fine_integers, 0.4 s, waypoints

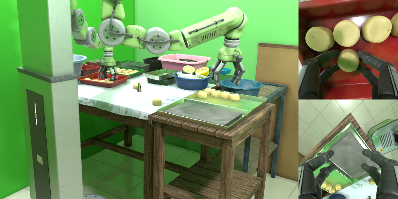R 440 -450 195, 6 12 -99, -88 47 0, 62, tips 18 -39 146, 18 39 146, -18 39 146, -18 -39 146. L 535 469 22, 0 -1 -100, -17 99 0, 37, tips 18 27 146, 18 -27 146, -18 -26 146, -18 26 146. Base. Camera -756 -1250 530, 66 69 -28, 72 -69 1
44005,-45031,19524,-15602,25890,1051,6183,1842,-3903,14650,1842,3880,14632,-1842,3880,14632,-1842,-3877,14633,53492,46882,2183,2666,-31271,80,3750,1842,2695,14631,1842,-2655,14624,-1842,-2636,14647,-1842,2610,14638,0,0,0

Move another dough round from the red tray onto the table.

44013,-45040,19518,-15598,25882,1065,6238,1842,-3928,14653,1842,3915,14635,-1842,3915,14635,-1842,-3912,14636,53472,46887,2164,2702,-31279,65,2708,1843,2118,14658,1842,-2221,14621,-1842,-2084,14667,-1842,2108,14683,-2,-4,1
